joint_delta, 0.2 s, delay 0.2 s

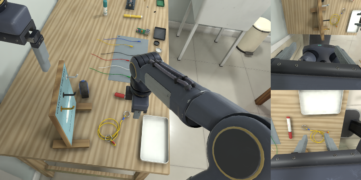R joints -2 27 15 101 -30 63 -65, 449 -157 995, -1 -1 -100, -99 -12 1, 48. L joints -44 10 -9 75 -15 106 32, 360 115 1269, 0 0 -100, 0 -100 0, 110. Torso joints 529. Camera 124 -135 1589, 56 -1 -83, 15 -98 11

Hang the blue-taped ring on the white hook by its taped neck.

R531622538484410431245484
